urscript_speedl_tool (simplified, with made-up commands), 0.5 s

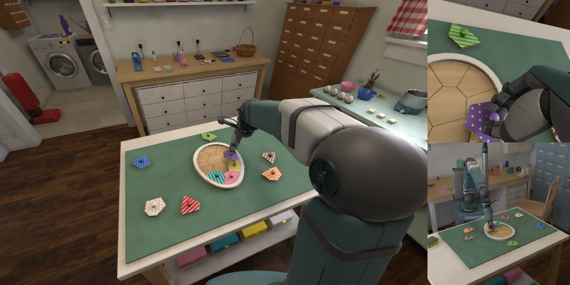R 77 495 515, -26 94 -23, 27 30 92, 11, tips 15 33 125, 24 58 126, 7 59 125. Base. Camera 574, 0 66 75, 100 0 0

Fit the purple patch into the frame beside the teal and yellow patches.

speedl(in_tool([0.043, -0.066, 0.031, 0.03, 0.00, -0.05]), a=5)
rq_move(255)
set_thumb([0.000, 0.000, 0.000])
set_index([0.000, 0.000, 0.000])
set_middle([0.000, 0.000, 0.000])
set_base([0.000, 0.000, 0.000])
